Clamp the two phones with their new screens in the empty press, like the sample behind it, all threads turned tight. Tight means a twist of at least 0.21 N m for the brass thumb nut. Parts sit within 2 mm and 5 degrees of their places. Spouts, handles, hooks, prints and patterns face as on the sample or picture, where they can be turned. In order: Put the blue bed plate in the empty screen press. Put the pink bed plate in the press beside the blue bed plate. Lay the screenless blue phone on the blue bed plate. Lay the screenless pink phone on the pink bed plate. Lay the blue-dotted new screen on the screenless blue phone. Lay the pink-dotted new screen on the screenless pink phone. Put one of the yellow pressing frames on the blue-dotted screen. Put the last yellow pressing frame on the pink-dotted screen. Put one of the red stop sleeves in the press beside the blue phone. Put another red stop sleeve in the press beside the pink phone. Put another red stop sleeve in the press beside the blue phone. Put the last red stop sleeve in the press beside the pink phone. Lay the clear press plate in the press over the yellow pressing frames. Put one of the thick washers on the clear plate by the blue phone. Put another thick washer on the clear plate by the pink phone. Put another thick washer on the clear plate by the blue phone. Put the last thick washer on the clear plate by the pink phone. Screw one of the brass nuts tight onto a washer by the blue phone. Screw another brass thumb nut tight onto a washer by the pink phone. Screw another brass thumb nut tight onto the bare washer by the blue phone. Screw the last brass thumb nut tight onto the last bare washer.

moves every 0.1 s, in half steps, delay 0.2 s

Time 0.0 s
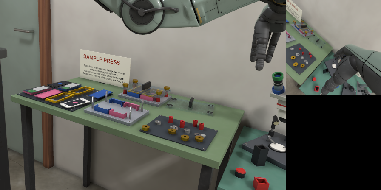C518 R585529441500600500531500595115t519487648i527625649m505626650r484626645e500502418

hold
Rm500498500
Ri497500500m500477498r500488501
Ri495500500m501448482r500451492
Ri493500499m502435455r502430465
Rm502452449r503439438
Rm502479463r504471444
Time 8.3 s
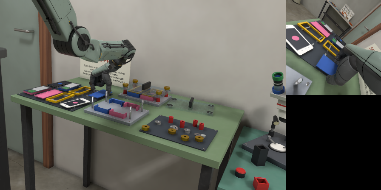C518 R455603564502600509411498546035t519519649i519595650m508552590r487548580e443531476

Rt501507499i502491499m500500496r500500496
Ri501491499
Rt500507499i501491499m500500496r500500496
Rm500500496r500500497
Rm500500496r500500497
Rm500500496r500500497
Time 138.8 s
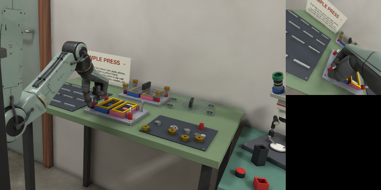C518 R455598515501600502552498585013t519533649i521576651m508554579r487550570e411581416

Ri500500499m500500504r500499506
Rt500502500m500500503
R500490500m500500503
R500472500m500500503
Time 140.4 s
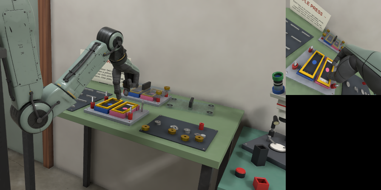C518 R491584506501600503551498586016t519532649i520580650m508553589r487548579e427581435

R600504475
R600504475
R600506473498498498500
R600508473
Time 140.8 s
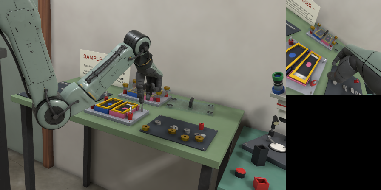C518 R511584501500600502551498586016t519532649i520580650m508553589r487548579e437579438

R600510475
R598510475
R598512473
R600512475502500498500
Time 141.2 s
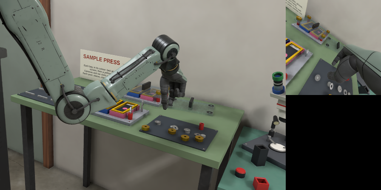C518 R537587495500600501550499587016t519532649i520580650m508553589r487548579e455572440

R596512475
R590510476500500498500
R572510482
R545512489500500498500
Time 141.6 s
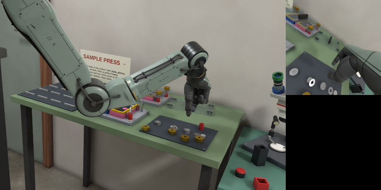C518 R558589489500600502550498587016t519532649i520580650m508553589r487548579e470565440

R522512496
R508506499
R502502502
hold
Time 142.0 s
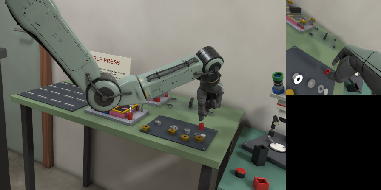C518 R565592488500600502549498587016t519532649i520580650m508553589r487548579e475562440

R500500500
hold
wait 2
R498512500
R498526500
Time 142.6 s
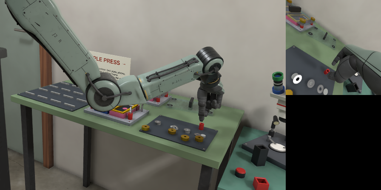C518 R565592488501600502550498587016t519532649i520580650m508553589r487548579e475562440

R500532500
R500530500
R500524500
R500516500
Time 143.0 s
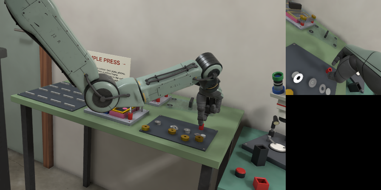C518 R565597488501600502549498587016t519532649i520580650m508553589r487548579e473562439

R500508500
hold
hold
Rt500505500i500497500
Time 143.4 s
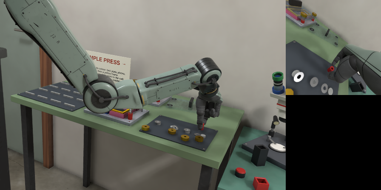C518 R565600488501600502550498587016t519532649i520580650m508553589r487548579e473563439

Rt500506500i500496500
Rt500506500i500496500
Rt500505500i501495500
Rt500505500i501495500
Rt500505500i501495500
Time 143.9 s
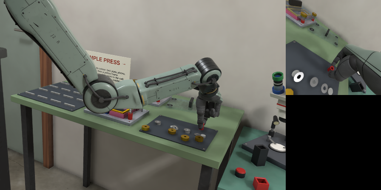C518 R565600488501600502550498587007t519538649i521576650m508553589r487548579e473563439

Rt500501500i499500500
Rt500504499i500496499m500500499
Rt501506498i501494498m500499496r500500496
hold
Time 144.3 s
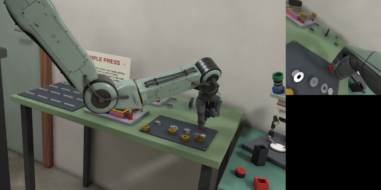C518 R565600488501600502550498587004t519540649i521574650m508553589r487548579e473563439

Rt501507498i501493498m500500496
Rm500500496r500500497
Rm500500496r500500497
Rm500500496r500500497
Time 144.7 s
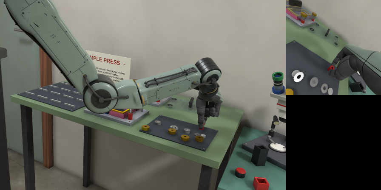C518 R565600488501600502550498587002t519541649i521573650m508552585r487548575e473563439

Rm500500496r500501497
R498492500
R498478500m500501497r500501498
R498468500
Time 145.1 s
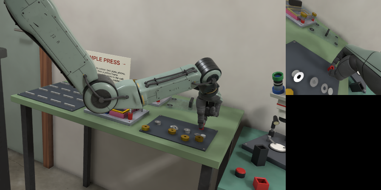C518 R565600488501600502550498587002t519541649i521573650m508552580r487549571e473563439

R494462503r500501498
R483466508
R468472516
R448476526
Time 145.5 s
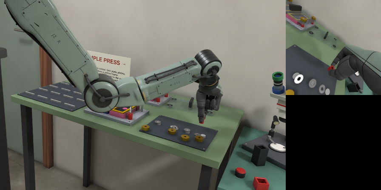C518 R563592488501600502550498587003t519541649i521573650m508553578r487550569e473563440

R428480538
R412484544
R406484546500502502500
R406484546
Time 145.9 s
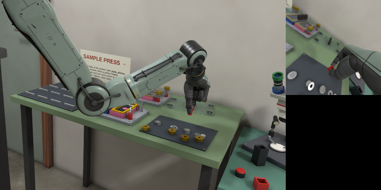C518 R551588495501600502550498587003t519541649i521573650m508553578r487550569e467567441

R408484546
R408484546500502500500
R406486546
R410490544
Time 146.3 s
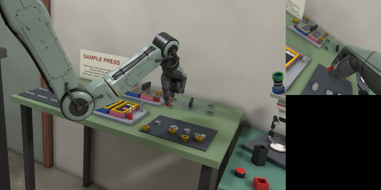C518 R527584506502600502551497586003t519541649i521573650m508553578r487550569e450574444

R418494541500500502500
R437500533
R464508518
R483512508500500502500
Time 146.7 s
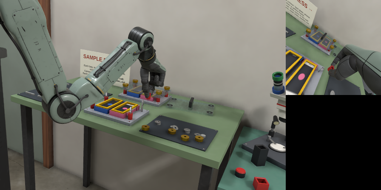C518 R511582514502600502552497585003t519541649i521573650m508553578r487550569e442576444

R494508503
R498502502
hold
hold
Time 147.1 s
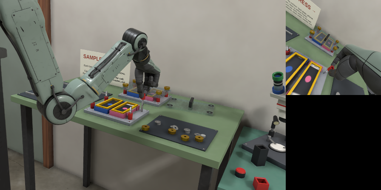C518 R507584515501600502552498585003t519541649i521573650m508553578r487550569e439577444

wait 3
R500502498
R502506498
R502510498
R500516500
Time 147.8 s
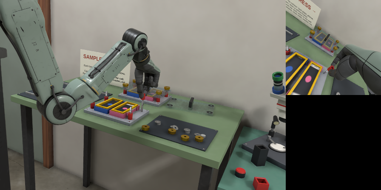C518 R507584515501600502552498585003t519541649i521573650m508553578r487550569e439577444

R500526500
R500534500
R500540500t503507498
R500542500
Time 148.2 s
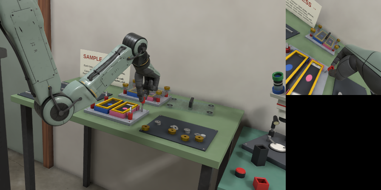C518 R507589515501600502552498585003t519541649i521573650m508553578r487550569e437578443

R498536498
R498526500
R500514500
hold
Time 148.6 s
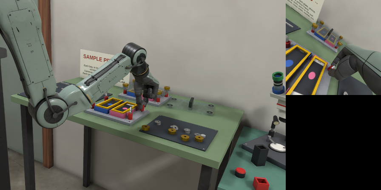C518 R507597515501600502552498585003t520541649i521573650m508553578r487550569e434579440

hold
Rt500507498
Rt500505499i500495499
Rt500502500i500498500
Rt501500500i500501500
